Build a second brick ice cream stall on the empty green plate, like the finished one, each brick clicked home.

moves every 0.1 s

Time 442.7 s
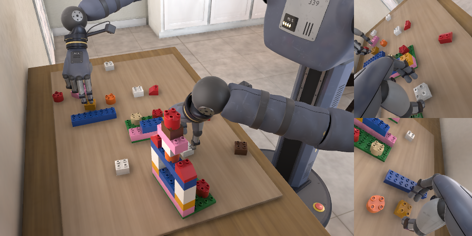C539 R432635442500600500516500401039t515520624i523574626m506574626r490540566l479539559e480573519 L506635393501600500548500412044t515482624i524424625m506424625r490460566l479461560e591597355

hold
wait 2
L500500500
hold
R500502499
R500506499
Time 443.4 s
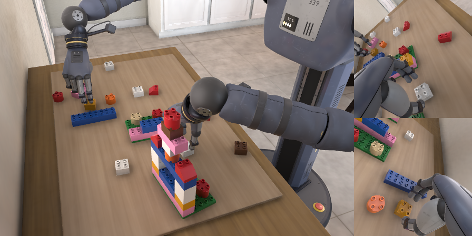C539 R432635442500600500515500401039t515520624i523574626m506574626r490540566l479539559e480573519 L505635393500600500547500412044t515482624i524424625m506424625r490460566l479461560e590597356

R500510499
R500513500500500501500
R501513500
R501511500
R500508500
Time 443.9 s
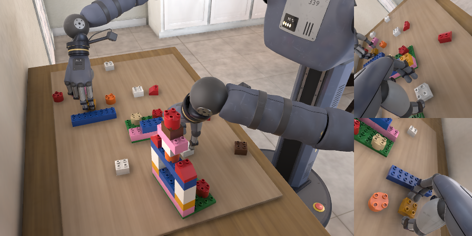C539 R432642442500600500515500401039t515520624i523574626m506574626r490540566l479539559e480576519 L505635393500600500547500412044t515482624i524424625m506424625r490460566l479461560e590597356

R500505500
hold
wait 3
Rt500504501i500495500m500495500
hold
Rt500505500i500494500m500494500
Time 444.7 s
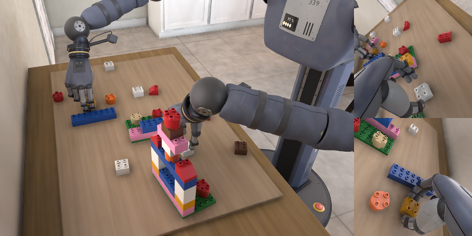C539 R432643442500600500515500401033t515523625i523570626m506570626r490540566l479539559e480577518 L505635393500600500547500412044t515482624i524424625m506424625r490460566l479461560e590597356

Rt500506500i500494500m500494500
Rt500501500i500494500m500494500
Rt501511497i500495498m500495498r500500499
Rt502526491i499489496m500490495r500500497l500500498
Rt504539484i498484494m499485492
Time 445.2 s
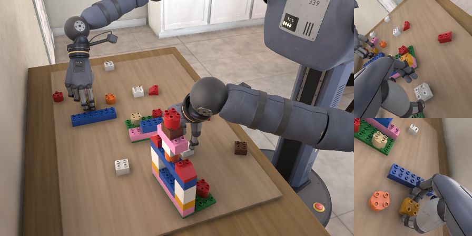C539 R432643442500600500515500401027t515525624i524566625m506567625r491540565l479539559e480576518 L505635393500600500547500412044t515482624i524424625m506424625r490460566l479461560e590597356

R501496500t504538484i497482494m499483492r500500497l501500497
R502485499i497481494m499482492r500500497
R506476494500499500500l501501498e500486504
R515475485500498500500t504536485i498480493r499500497l500500498e499485501
R525480475500496499500l500500498e500485497
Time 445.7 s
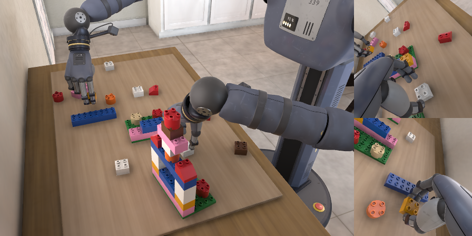C539 R435635439499600500516500401025t515527624i524567625m506567625r490540561l479540555e480572519 L505635393500600500547500412044t515482624i524424625m506424625r490460566l479461560e590597356

R534488467500495499500r500500497l500500498
R539495463500495500500
R540498461499495500500r500501498l500501498
R540498461499495500500e499496481
R540499462500494499500e500494477
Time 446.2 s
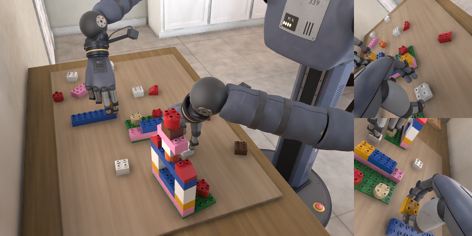C539 R455631420500600500525500403025t515526624i524566625m507567625r490541558l479541552e480568513 L505635393500600500547500412044t515482624i524424625m506424625r490460566l479461560e590597356

R537498464500495500500r500501499l500501499e500495476
R532499469500496500500e501498479
R524501478499497500500e500500483
R512506488499498500500r499501499
R505509495
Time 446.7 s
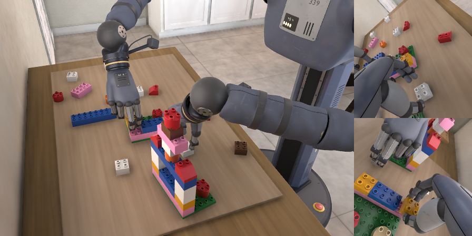C539 R470632406500600500532500405025t515526624i524566625m507567625r490542557l478541551e480567503 L506635393500600500547500412044t515482624i524424625m506424625r490460566l479461560e590597356

hold
R500503500
hold
R500500500
hold
hold
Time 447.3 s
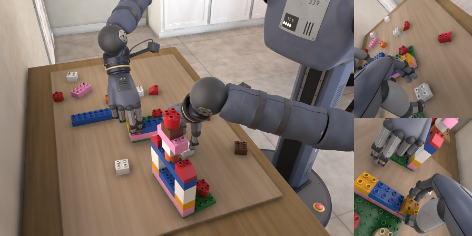C539 R471634406500600499532499405025t515526624i524566625m507567625r490542556l478542551e480569502 L505635393500600500547500412044t515482624i524424625m506424625r490460566l479461560e590597356

R502502501500500499500
R503504501499501499500
R502504501
R501502500
R500502500
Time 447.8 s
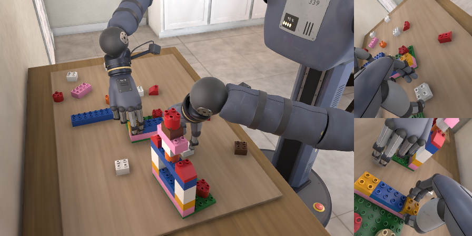C539 R471635406501600498531498405025t515526624i524566625m507567625r490542556l478542551e480570503 L505635393500600500547500412044t515482624i524424625m506424625r490460566l479461560e590597356

R500503500
R500505500
R501507500 L500501500
R501511500t505537484r500501499 L500505499
R500515500 L500510498500500499500
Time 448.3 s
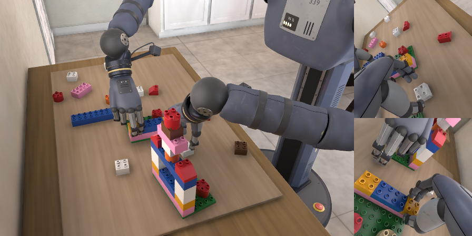C539 R471636406501600498531498405025t515526624i524566625m507567625r490542556l478542551e480571503 L506635393500600500547500412044t515482624i524424625m506424625r490460566l479461560e590597356

R500514500501500499500 L500513498
L499514499
R500509501 L498513499
R500506501 L498510499
R500505501 L499506499
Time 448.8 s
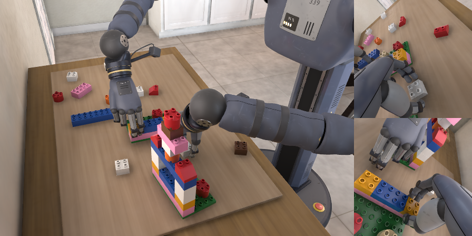C539 R471637406501600498531498405025t515526624i524566625m507566625r490543556l478542551e480571502 L506642393501600500547500412044t515482624i524424625m506424625r490460566l479461560e591600357

hold
hold
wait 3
L498500500
hold
hold
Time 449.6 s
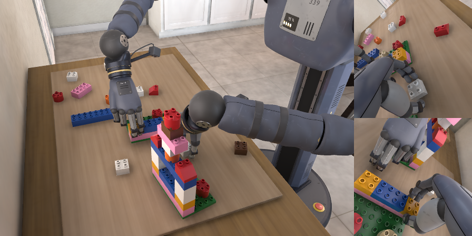C539 R471637406501600498531498405025t515526624i524566625m507566625r490543556l478542551e480571502 L505642393500600500547500412044t515482624i524424625m506424625r490460566l479461560e590600357

hold
R500502500t502520495i498491498m499491497 Lt500495500i500504500m500504500
R500500500500500500500t500501500i500499500m500499500
R500499500t500499500i500501500m500501500 Li500504500m500504500
Rt500498500i500503500m500503500 Lt500497500i500504500m500504500
R500499500t500497500i500504500m500503500 L500500500t500497500i500504500m500504500
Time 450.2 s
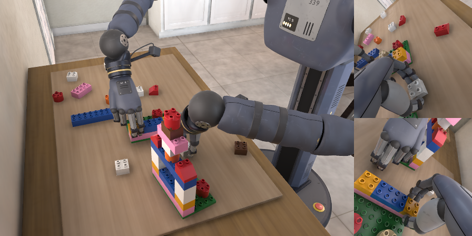C539 R471637406501600498531498405031t515523624i524569625m506569625r490543556l478542551e480571503 L505643393501600500547500412033t515477624i524430625m506430625r490460566l479461560e590600357

Rt500492500i500508500m500508500r500499502l500499502 Lt500497500i500504500m500504500
R500498500r500498506l500499504 Lt500497500i500504500m500504500
R500495500t500496500m500504500r500499504l500499503 L500499500t500501500i500499500m500501500
R499486502500501500500m500501500r500498504l501499505e499489502 L500490501t501487497i499505499m500505498r500500498l500499499
R497479505500503500500t500501500r500498503e499484507 L499479502t502473492i499512497m500511496r500500497l501500497e499495499
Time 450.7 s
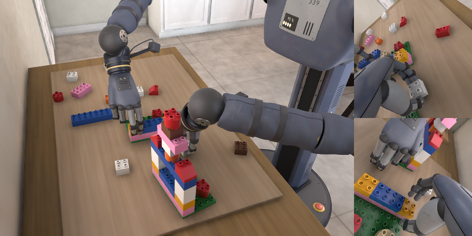C539 R471634406501600499531498405045t515516624i524576625m507576625r490541561l478540555e480569503 L505641393501600500547500412029t515476624i523432625m506432625r490460566l478461560e590600357

R490478513500508500500r500498503l501499504e499483516 L495469509500502500500t504463485i498518494m499516493r500500497l501500497e490484499
R483483522500513500500r500500502l500500502 L491465518500504500500t503466486r500500497l501499497e482479502
R479490527500517500500r500500502 L484470529500506500500t503465486i497519494m499518493r500500497l501500497
R477498530501518500500i499500500l500500501 L480482538500508500500r500500497l500500498
R476502530501519500500r500501501 L480492537500508500500r500500497l500500498
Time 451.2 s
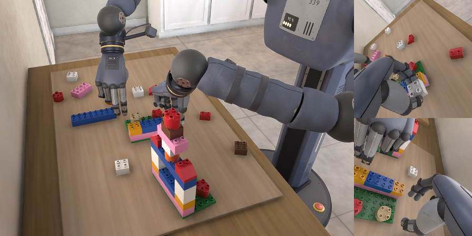C539 R461627419501600499503499400044t515517624i524576625m507576625r490539565l478539559e480561515 L497626407500600500537500407026t515473624i523433625m506433625r490460561l479461555e579592361

R476504529500519500500r500501501e503491525 L484499530500507500500
R477504529500519500500r500501501e504490524 L490506518t504465485r500499497l500499498
R477503529501519500500e504492521 L496510508
R476503530501519500500e504494519 L499509502
R476503530500519500500e504494517 L500505500t503465485r499499499l500499499
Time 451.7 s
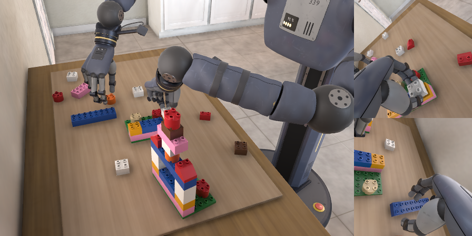C539 R448629434501600499468499405044t515517624i523576625m507576625r490540566l478539560e482557528 L493629413500600500533500406026t516473624i523433625m506433625r490459557l479460552e572593368

R476504530500519500500e504494515
R476504529501519500500e504496514
R477503529501519500500e504503516 Lr500499499l500499499
R477503530501519500500e504506516
R476504530501519500500e504503513
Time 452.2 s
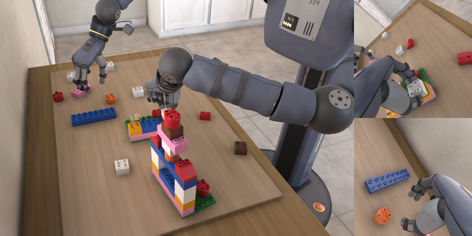C539 R434631450501600499436500423044t515517624i523576625m507576625r490540566l478539560e484557537 L494629413500600500533500406026t515473624i523433625m506433625r490458556l478458551e573593368

R476504530500519500500e503499509 L500499500500501500500
R476503530500520500500e503501509
R476503529501520500500e503505509
R477503529501519501500e502509508
R476504530501519501500
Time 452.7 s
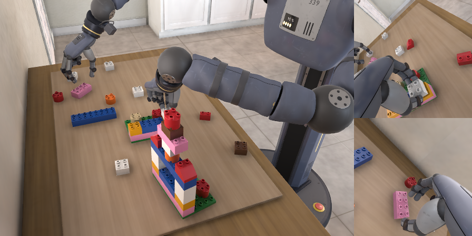C539 R421633466500600500413500451044t515517624i523576625m507576625r490540566l478539560e485559542 L493629413500600500532500405026t515473624i523433625m506433625r490458556l478458551e572593368

R476504530500519500500
R477503529500519500500
R478503528501518500500
R479503527501517501500
R483503521500513501500
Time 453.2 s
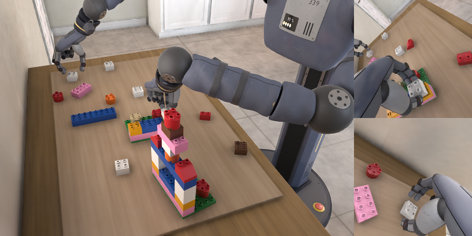C539 R409635481500600500402500482044t515517624i523576625m507576625r490540566l478539560e485561543 L493629413500600500532500405026t515473624i523433625m506433625r490458556l478458551e572593368

R488502514500509500500
R494500507500505500500
hold
hold
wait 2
Lt502465486r500499500
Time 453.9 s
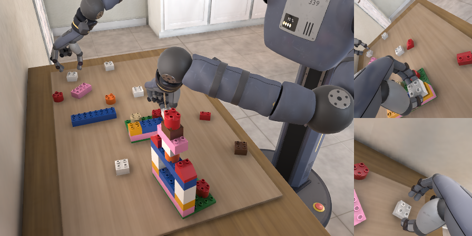C539 R406635484500600500401500488044t515517624i523576625m507576625r490540566l478539560e485562542 L493629413500600500532500405026t515473624i523433625m506433625r490458556l478458551e572593368

L501500500
hold
L501500500
hold
hold
L500501500501499499500
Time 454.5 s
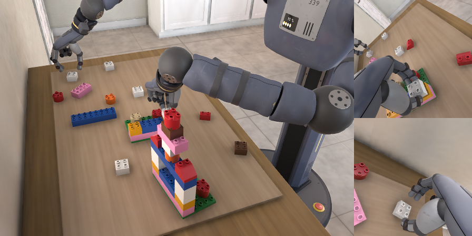C539 R406635484500600500401500488044t515517624i523576625m507576625r490540566l478539560e485562542 L494629413500600500532500405026t514473624i523433625m506433625r490457556l478458551e573593368

L500503500501499498500
L500504500
L500505500
L500505500
L500507500
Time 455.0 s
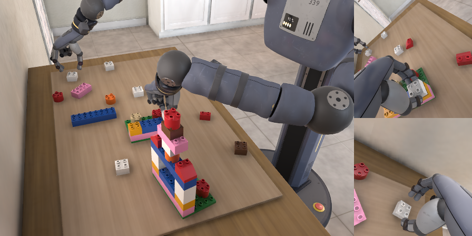C539 R406635484500600500401500488044t515517624i523576625m507576625r490540566l478539560e485562542 L494631413502600501533501406026t514473624i523433625m506433625r490457556l478458551e572594368

R500505500e499497497 L500512500
R500510499e498500496 L500515500
R499513499 L500513500
R499515499 Lt505464485i499518494
R498515500 L500510500
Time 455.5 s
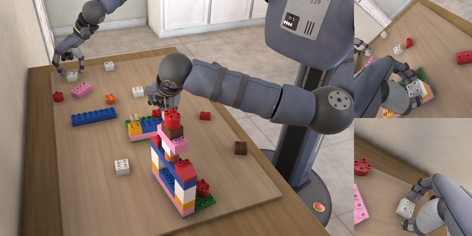C539 R407639484500600500401500488044t515517624i523576625m507576625r490540566l478539560e485563541 L494632413501600501533501406025t514473624i522433625m506433624r490457556l478458551e573594369

R498512499 L500506499
R499507500
hold
L501506500
hold
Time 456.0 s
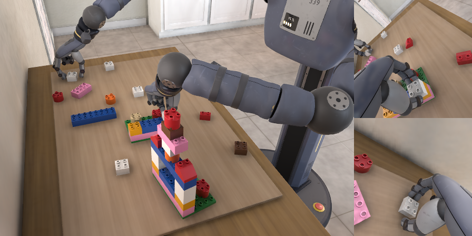C539 R407642484500600500401500488044t515517624i523576625m507576625r490540566l478539560e484564540 L494632413501600501533501406025t515474624i524434625m506433624r490457556l478458551e572594369

Rt500505500i500496500m500496500 Lt503472490i498513496m500513495
Ri500495500m500495500 L500503500t501490498i499505499m500504499
Rt500505500i500495500m500495500 L500501500t500501500i500499500m500499500
Rt500504500i500495500m500495500 L500500500500500500500t500502500i500498500m500498500
Rt500504500i500495500m500495500 Lt500502500i500497500m500497500
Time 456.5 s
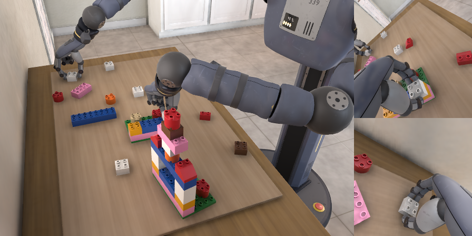C539 R406643484500600500401500488032t515523625i523570625m506570625r490540566l478539560e484564540 L494631414502600501533501406030t515476624i523432625m506432625r490457556l478458551e572594369

Rt500504500i500495500m500495500 Lt500503500i500496500m500496500
Rt499500500i500495500m500498500 L500499500t500508499i500492500m500492500r500501502l501502502
R500500500t501514497i500494499m500494498r500500499l501500499 L500498500t500506500i500494500m500495501r500502506l500501503
R500498499t503528491i499488496m499488495r500500497l501500497 L500495500r500502506l500501504
R503490498500499500500t505539483i498483493m499483492 L502487499500499500500m500499500r500501503l500501503
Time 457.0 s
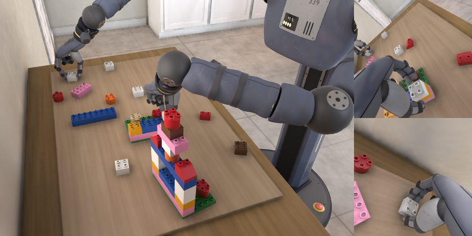C539 R407642484500600500401500488026t515526624i524567626m506567625r490540564l479539558e484564540 L494630413502600501533501406045t515484624i523424625m506424625r490460562l478459555e572594369

R507481495500497500500t504537484r500500497l501500497 L505480497500496500500t500499500r500500502l501502504
R515478489500491501500t504537484i497480493m499481492r500500497l501500498 L511481494499491500500r500499503
R524481481500486500500t504536485l501500498 L518487491499487500500l501501503
R529488476500483500500r500500497l500500498e504492509 L522493489500483500500r500500502e528500475
R531492473500482500500 L523497488500481500500
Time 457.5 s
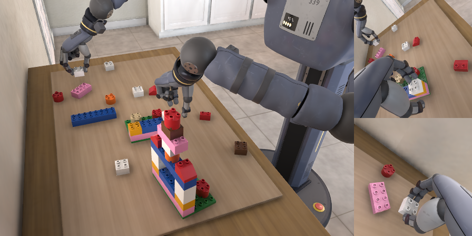C539 R418633475499600500406499466025t515527624i524567625m506567625r490540560l479539554e487560545 L502623409501600501554500416044t515483624i523424625m506424625r490459565l479461559e581592360

R531494474500482500500r500501497l500500498 L524499488500481500500r500501501
R531494474500481500500 L524500489500481500500
R531495475500481500500r500501498l500501498 L524499488500481500500
R531495474500482499500 L524499488500481500500
R531494474500482499500e499496497 L524499488500481500500
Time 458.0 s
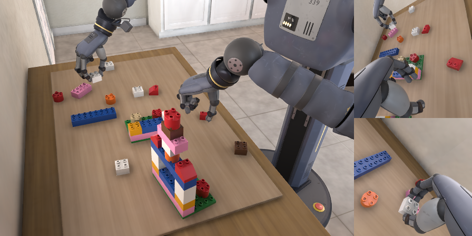C539 R433630463499600500421499439025t515527624i524567625m506567625r490541557l479540552e487560547 L513622404501600501578500437044t515483624i523424625m506424625r490460566l479461559e598593350

R531494474500481500500r499501499l500501499e499493496 L524499488499481500500
R532495474500481500500 L524499487499481500500
R532494474500482500500 L524499488500481500500
R531494474500482499500r500502499 L524499488500481500500
R531495474500481499500 L523499488500481499500
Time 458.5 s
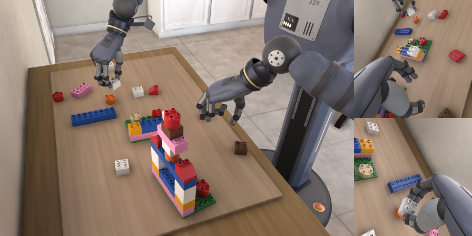C539 R450627449499600500446500416025t515526624i524567625m506567625r490542556l478541551e486557543 L527622397500600500595500468044t515483624i523424625m506424625r490460566l479461559e614592345

R531495474499481500500e496496489 L522500488500482499500
R530494475499482500500e495496485 L520501490500484500500
R531494474500482500500e495495484 L515505493500488500500
R532495474500482499500 L509509496500493500500
R531495474500482499500 L504508498
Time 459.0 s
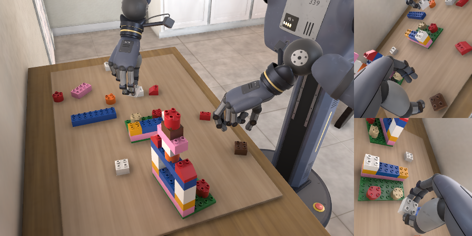C539 R469624434500600500481500402025t515526624i524567625m506567625r490543556l478541551e484555535 L536624393500600501600500493044t515483624i523424625m506424625r490460566l479461559e623592344

R530495475500481500500 L501503499500499499500
R530494475500481500500
R531494474500482500500e495499475
R531494474500482499500e496497475
R530495475500482499500
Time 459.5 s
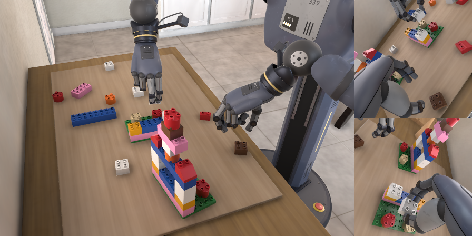C539 R486621420500600500516500401025t515526624i524567625m506567625r490543556l478541551e481555523 L536624393501600500600499494044t515483624i523424625m506424625r490460566l479461559e624593344

R527498478500484500500
R522502482500487500500
R513507489499492500500
R506511495
R501508499
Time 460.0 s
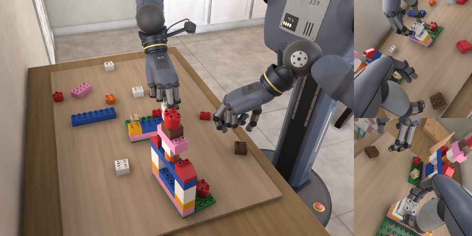C539 R494623413500600500532500405025t515526624i524567625m506567625r490543556l478541551e480558513 L536624393501600500600499494044t515483624i523424625m506424625r490460566l479461559e623593344

R500504500500500500500
R500501500
hold
hold
R500500500499499497500
R499500500499499496500
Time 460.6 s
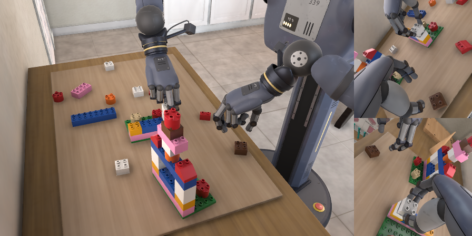C539 R494624413501600499533499406025t515526624i524567625m506567625r490543556l478541551e480560513 L536624393501600501600499494044t515483624i523424625m506424625r490460566l479461559e623593344

R499501501499500497500
R499501501500500499500
R500502500
R500503499
R500505500
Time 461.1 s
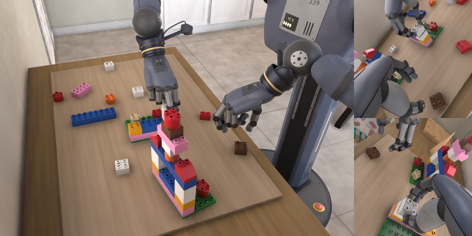C539 R494625413504600499533498406025t515526624i524567625m506567625r490543556l478541551e480561513 L536624393501600500600499494044t515483624i523424625m506424625r490460566l479461559e624593344

R500507500
R500511500
R500515500
R500514500e500502498
hold
